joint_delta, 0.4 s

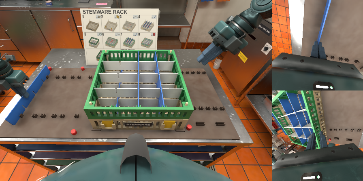R joints 106 54 -107 83 127 -74 23, 519 -245 214, 1 50 -86, -1 -86 -50, 15. L joints 100 64 -122 74 102 -69 6, 483 484 59, 0 -1 -100, -1 -100 1, 2. Torso joints 468. Base. Head 0 48. Camera 108 0 504, 67 0 -74, 0 -100 0

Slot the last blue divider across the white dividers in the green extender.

R499500500500500501499500 L595519519534494394518498 B500500500 E500500
